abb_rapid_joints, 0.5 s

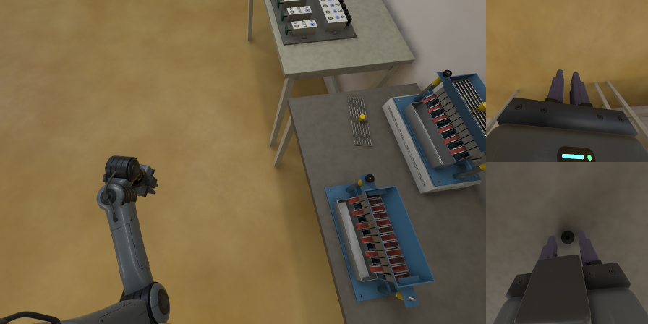R joints 12 39 109 41 33 -55 -50, -1 -858 35, 0 -27 -96, -100 1 0, 44. L joints -4 -8 31 107 -28 -101 -95, 361 370 83, 0 0 -100, 100 0 0, 17. Torso joints 559. Base. Camera 215 9 866, 36 6 -93, 16 -99 0
T_ROB_R: MoveAbsJ [12.3,39.0,109.0,41.4,33.4,-54.6,-49.6], vmax, fine, tool0;
T_ROB_R: g_MoveTo 44.1;
T_ROB_L: MoveAbsJ [-4.0,-8.2,31.0,106.9,-27.5,-100.6,-94.7], vmax, fine, tool0;
T_ROB_L: g_MoveTo 17.1;
Set_torso [559.3];
Set_base [0.0,0.0,0.0];

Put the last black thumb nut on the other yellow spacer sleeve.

T_ROB_R: MoveAbsJ [10.1,41.9,111.5,33.3,29.5,-50.2,-46.2], vmax, fine, tool0;
T_ROB_R: g_MoveTo 23.2;
Set_base [0.1,0.1,0.0];
